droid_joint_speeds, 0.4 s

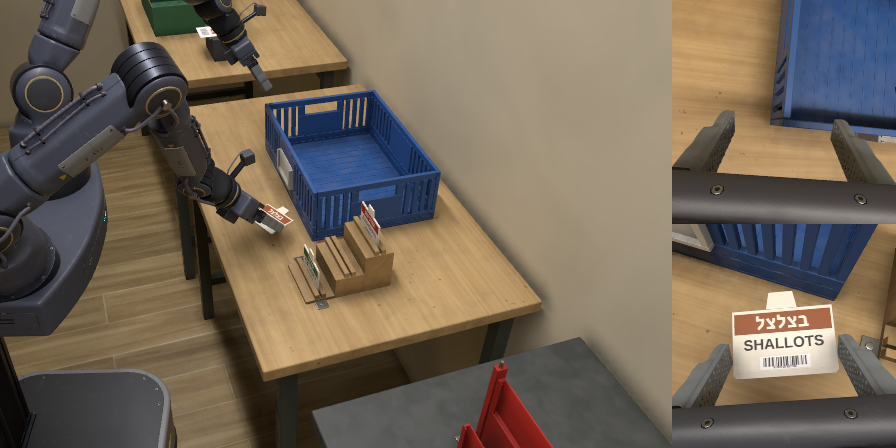R joints -29 66 4 104 35 -28 128, 496 122 67, 57 36 -74, 61 -79 8, 89. L joints 21 25 -24 93 29 31 132, 491 508 198, 48 1 -87, 27 -95 14, 81. Torso joints 576. Base. Camera 517 -1111 1024, 9 78 -62, 100 -7 5

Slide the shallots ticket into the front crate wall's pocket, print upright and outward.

[-0.15, 0.11, 0.08, 0.15, -0.39, -0.83, 0.14, 0.22, -0.25, -0.11, -0.13, -0.04, -0.12, 0.54, 0.50, 0.03, 0.000, 0.000, 0.000, 0.000]
